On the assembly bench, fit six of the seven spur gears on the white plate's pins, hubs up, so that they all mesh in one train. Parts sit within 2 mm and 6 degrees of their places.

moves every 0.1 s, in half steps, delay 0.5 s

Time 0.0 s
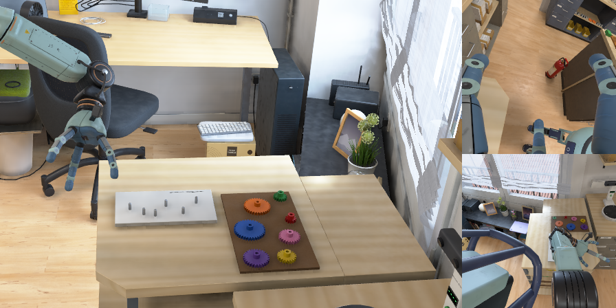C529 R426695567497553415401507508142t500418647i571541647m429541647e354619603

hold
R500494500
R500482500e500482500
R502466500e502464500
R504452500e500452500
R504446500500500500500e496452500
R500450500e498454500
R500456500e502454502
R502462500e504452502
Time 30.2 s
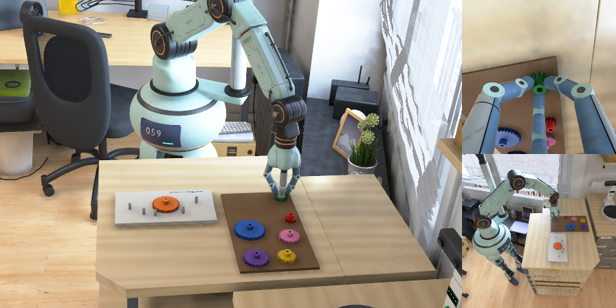C529 R551750643502600497584497446016t500483647i514508647m486508648e508631699

R483452494500504500500i489494494
R460450486500512500500t500507497
R433456477500518500500
R414470469500522500500
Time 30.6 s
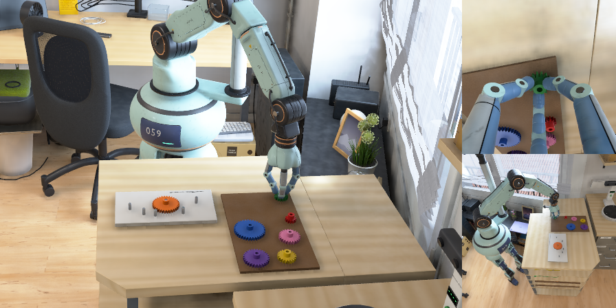C529 R551749643502600497584497446013t500486646i513507646m487506646e508631699

R406484466500522500500
R399494463500522500500
R399498463500524500500
R400500465500524502500
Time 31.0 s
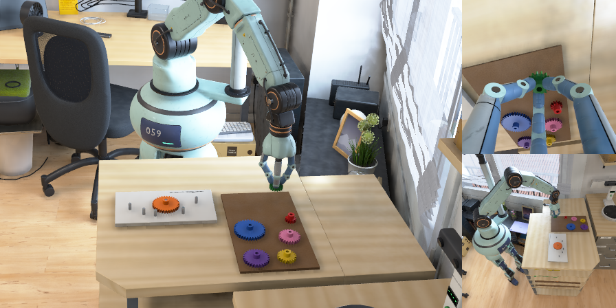C529 R542738640502600497580497440012t500486646i513507646m488506646e501624701

R400500465500524502500
R402500465500524500500
R402500465500524500500i488495494m511495495
R400502465500522502500
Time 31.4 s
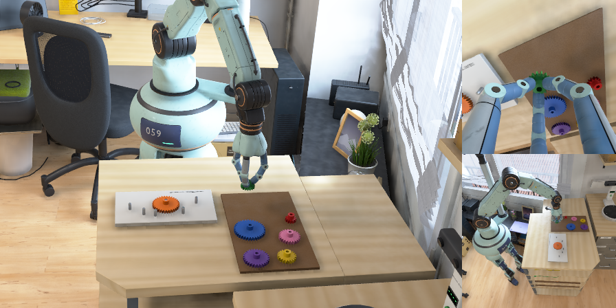C529 R521736632502600496568496426012t500486646i513507646m488506646e490621699

R399502463500522502500
R404502464500522502500
R410504468500522502500
R423508472498518500500
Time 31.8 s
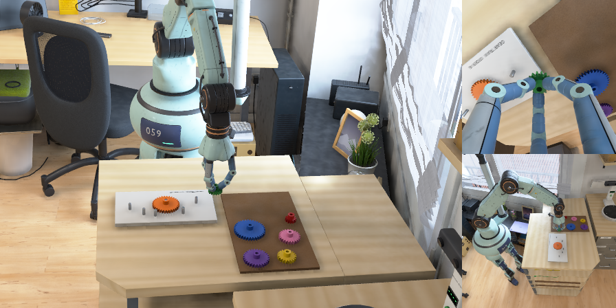C529 R499736625502600497553496415012t500486646i513507646m488506646e480621695

R435510477498512500500m512495494
R450516481500508502500
R468522487
R485518494
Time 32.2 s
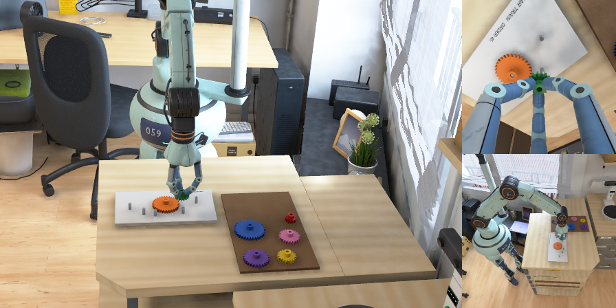C529 R477737617500600497538497408012t500486646i512507646m487506647e470625691

R494512499
R498506500
hold
hold
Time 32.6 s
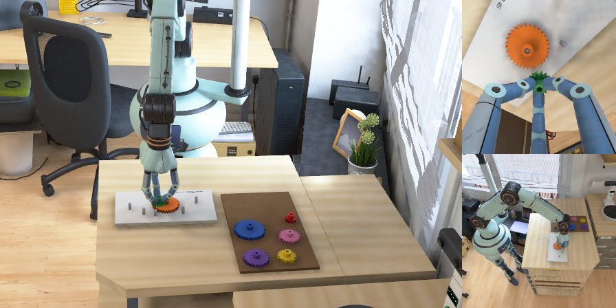C529 R466740613500600497532497405012t500486646i512507646m488506647e465629688

Ri488495494m513496494
R500502502500498500500
R500504504500494500500
R500506502500494500500
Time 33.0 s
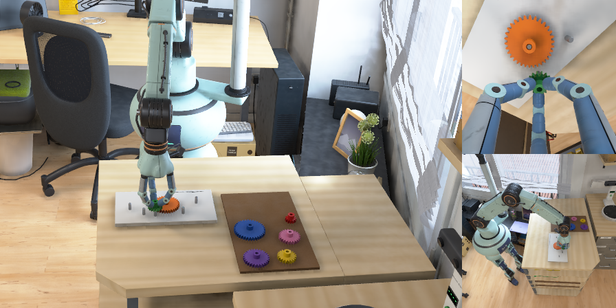C529 R465742613500600497532497405012t500486646i512507646m488506647e465630687

R500510500
R500512500
R500512500
R500510500
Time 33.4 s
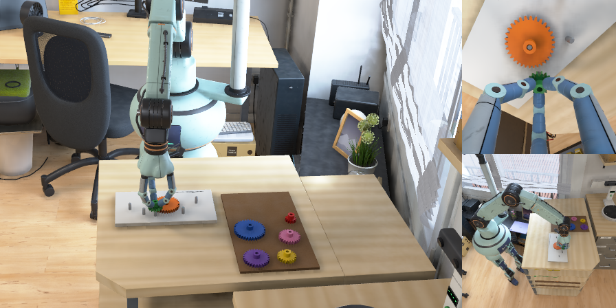C529 R465743613500600497534497406012t500486646i512507646m488507647e465630687

R500512500
R500512500
R500512500
R500510500t500506497i487496494
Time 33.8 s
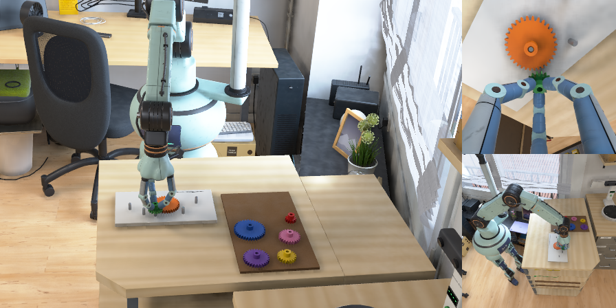C529 R465745613500600497535497406012t500486646i512507646m488507647e465631686

R500510500
hold
hold
Rt500505498i489496494m511496494
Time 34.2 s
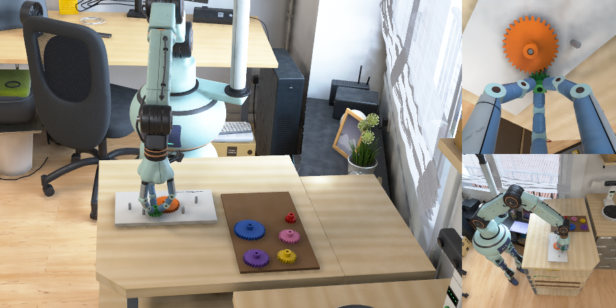C529 R465747613500600497535497406012t500486646i512507646m488507647e465632686

Rt500502499i495498498m505498498
Rt500499500i501500500m499500500
Rt500497500i502501500m498501500
Rt500496500i504502500m496502500
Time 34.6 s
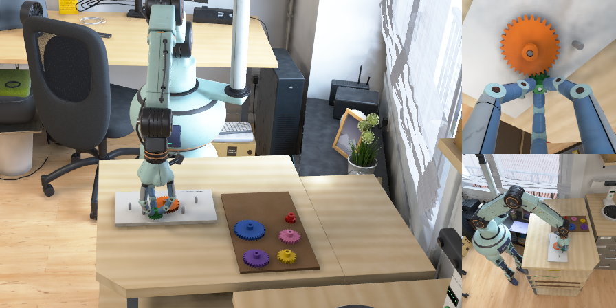C529 R465749613500600497535497406013t500486646i513508646m487507647e465633685

Rt500494500i505503500m495504500
Rm496503500
Rt500496501i502501500
Rt500499501
R502492500
R502480500
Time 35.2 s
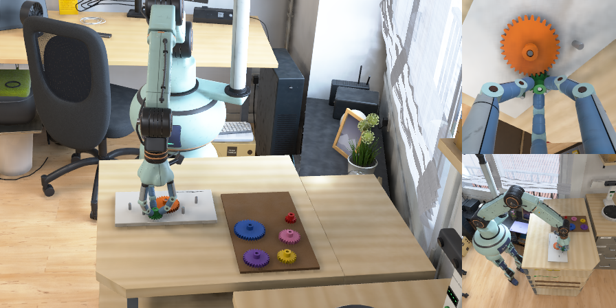C529 R465749613500600497535497406021t500482646i516510646m484509647e465633685

R510466501
R522454502500502500500
R549454503500506500500
R577462504500508500500
R597476505502510498500
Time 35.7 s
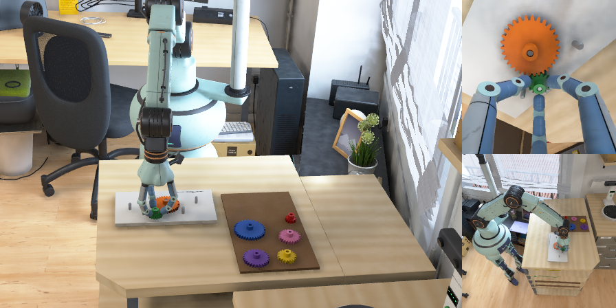C529 R465747613500600497535497406027t500479647i518511646m481511647e465632686

R605488505500512498500
R605496505500512498500
R607498504500512498500
R609500504500512498500
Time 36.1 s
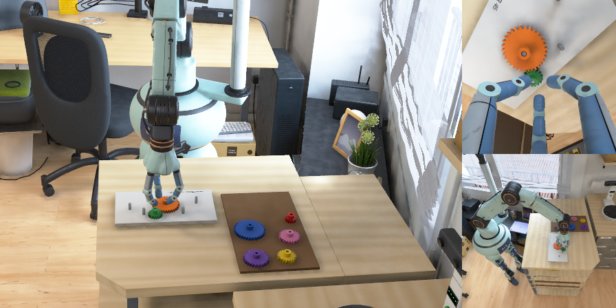C529 R473738614500600497532497405027t500479647i518511646m481511647e470627689

R609502506502510498500
R607502506502510498500
R607500504500512498500
R607500504500512496500
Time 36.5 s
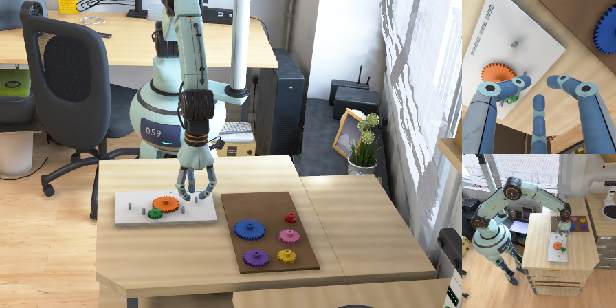C529 R496736615500600497524497403027t500479647i518511646m481511647e481628690

R609502506500512496500
R603504505500510498500
R595508504500510498500
R581516503500508498500
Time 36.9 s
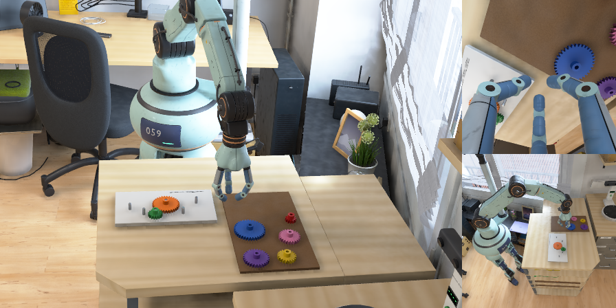C529 R520736616500600498516498401027t500479647i518511646m481511647e493633690

R565524503500506498500
R542528501
R522530500
R508524499
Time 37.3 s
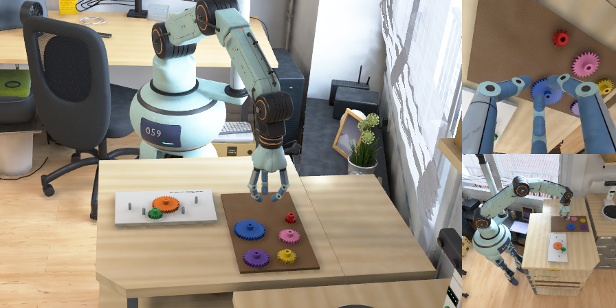C529 R543736617501600497507497400027t500479647i518511646m481511647e505642689

R502514500
hold
hold
R500510498
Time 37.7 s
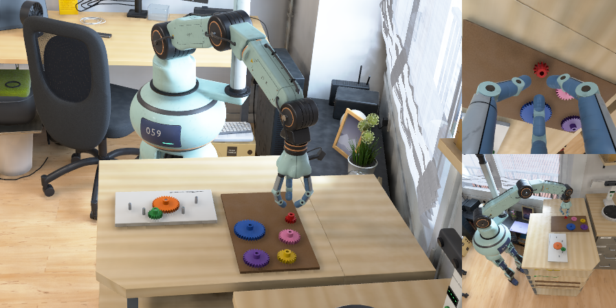C529 R556742617501600498503497400027t500479647i518511646m481511647e511651688

R500520496
R500524496
R500522498
R500516500
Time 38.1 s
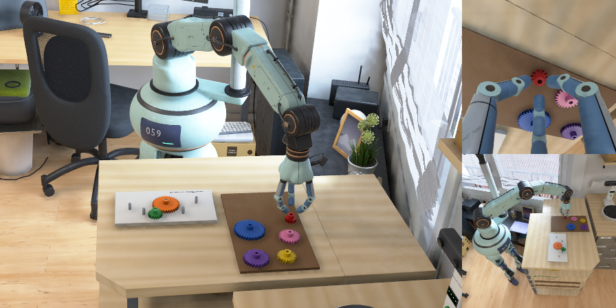C529 R556744617501600497503497400027t500479647i518511646m481511647e511651688

R500508500
hold
hold
hold
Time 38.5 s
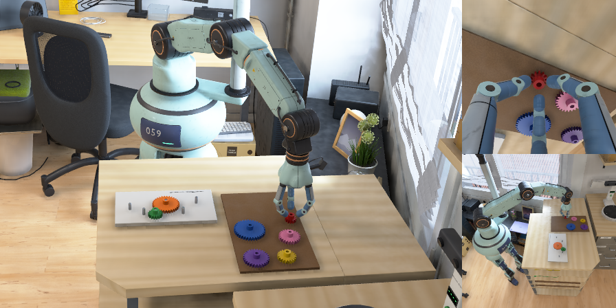C529 R556748617502600497503497400027t500479647i518511646m481511647e511654687

R500502500t500506500i496498500m505497500
hold
Rt500506500i496497500m505497500
Rt500506500i496497500m505497500
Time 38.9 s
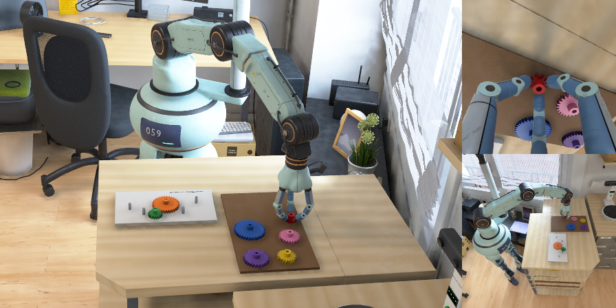C529 R556750617502600497503497400027t500479647i518511646m481511647e511655687

Rt500506500i496497500m505497500
Rt500502499i498499499m503498498
Rt500505497i493496496m508495495
Rt500508495i489494493m512493492
Rt500509495i489493493m513493492
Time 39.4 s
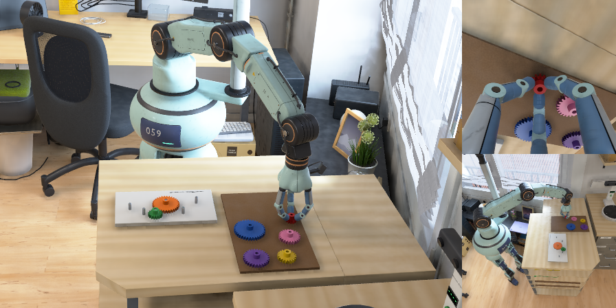C529 R556750617502600497503497400016t500486647i514508647m486508647e511655687

hold
R500494500t500508496i490494495
R498484500
R494470501
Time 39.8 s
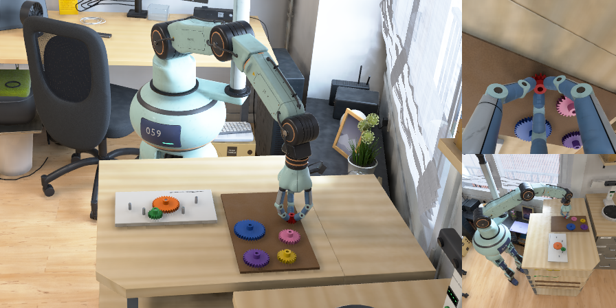C529 R556750617502600497503497400014t500487647i513508646m486508647e511655687

R486454500500502500500
R464450500500506500500
R436454499500510500500
R415466497500510500500
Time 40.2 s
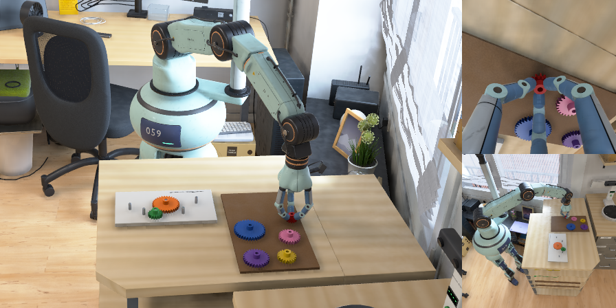C529 R556749617502600497503497400014t500487647i513508646m487508647e511654687

R403482497500512500500
R397492497500512500500
R397498497502512502500i490493495m511495494
R395500497502514502500
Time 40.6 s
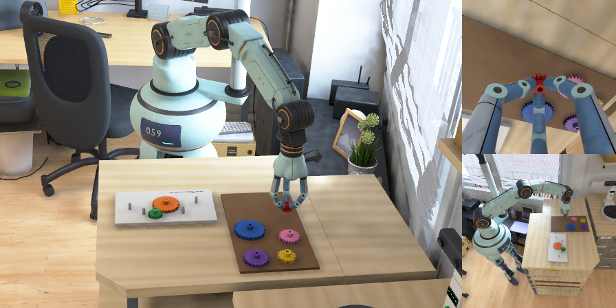C529 R548739616502600497499497400014t500487647i513508646m487508647e506644689

R397500497500512502500
R397500497500512502500t500507497i491495495m509497496
R397500497500512500500t500505497i493496496m507498497
R397500497500512500500i492496496
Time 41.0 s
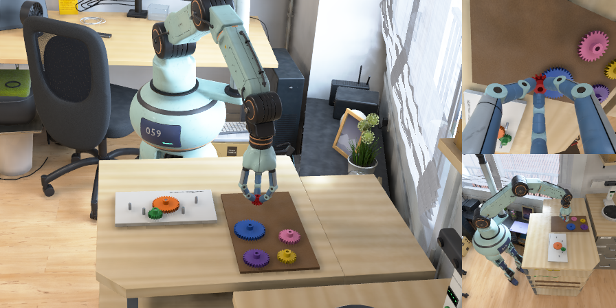C529 R526736616502600497490497401012t500487646i513508646m488507646e494634690

R397500497500512502500
R397500497500512502500
R397500497500514500500
R399502497500514500500
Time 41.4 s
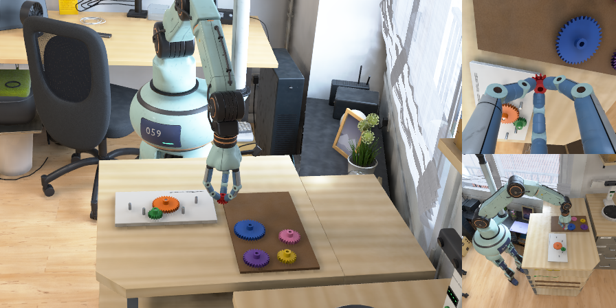C529 R503736616501600497481497402012t500487646i514508646m488507646e483628690

R409504498500512502500
R421508499500508502500
R431512497500506502500
R445516498
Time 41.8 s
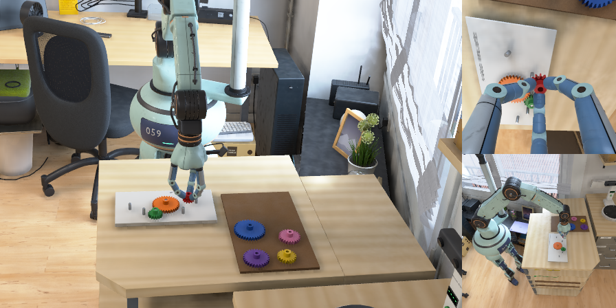C529 R481736615501600496471497404013t500487646i514508646m488507646e472626690

R464518498
R480518500500500500500
R492512499
R500506500
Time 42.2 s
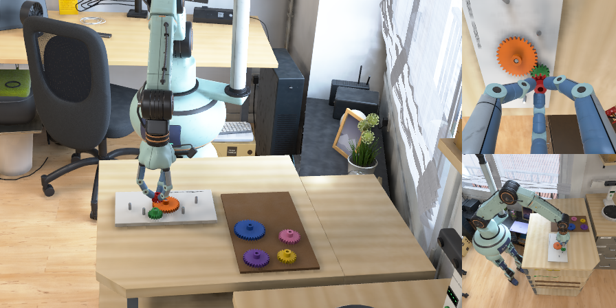C529 R463738615500600497465497407013t500487646i514508646m488507646e463626690

hold
hold
R500500500
hold
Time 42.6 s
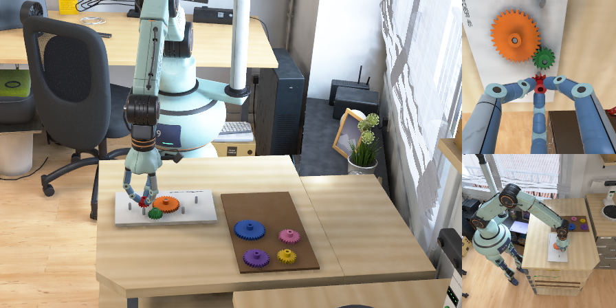C529 R457741614501600497464497407013t500487646i514508646m488507646e461628688

R500502500500502500500
R500506502500504500500i491495496m506498497
R498510502
R500512500
R500512500
R500510500
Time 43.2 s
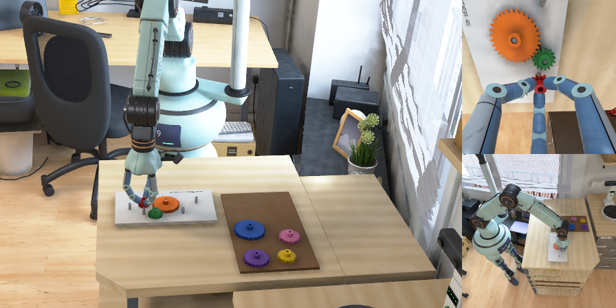C529 R457742614500600497464497407013t500487646i514508646m488507646e461629688

R500510500
R500510500
R500512500
R500512500
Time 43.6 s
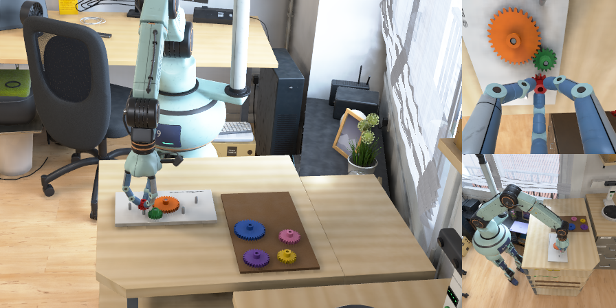C529 R457744615500600497463497407013t500487646i514508646m488507646e461630687

R500512500
R500510500
R500506500t501505498i490494495
hold
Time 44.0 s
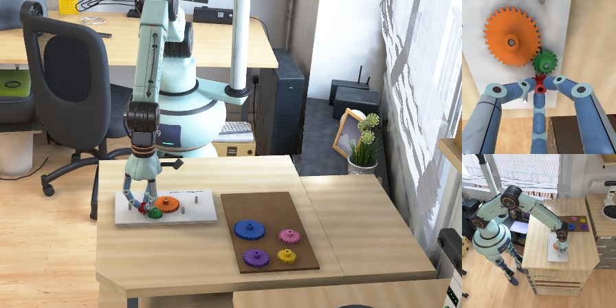C529 R457746615500600497463497407013t500487646i514508646m488507646e461631687

hold
Rt500504499i493496497m504498499
Rt500501499i498499499m501500499
Rt500499500i501501500m499501500
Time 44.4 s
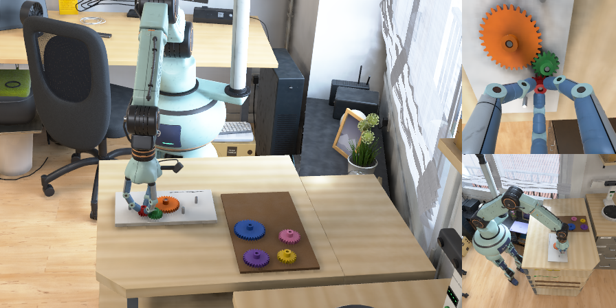C529 R457749615500600497463497407013t500487646i514508646m488507646e460632686

Rt500497500i503502500m497502500
Rt500494500i504503500m495503500
Rt500494500i505503500m494503500
Ri502501500m496502500
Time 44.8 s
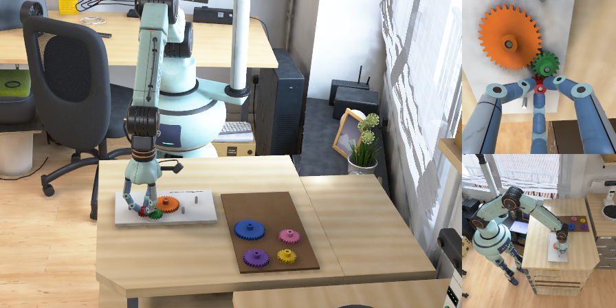C529 R457749615500600497463497407014t500486646i514508646m487508646e461632686

Rt500498500
R500498500
R500492500
R500482502
R500468502
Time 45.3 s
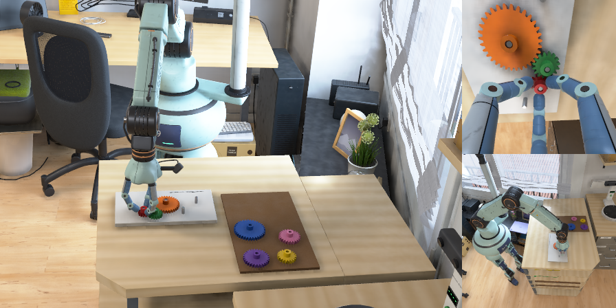C529 R457749615500600497463497407025t500480646i519511646m482510646e460632686

R500456500498500502500
R500444498486494504500
R502434500476486505500
R502426500469482507500
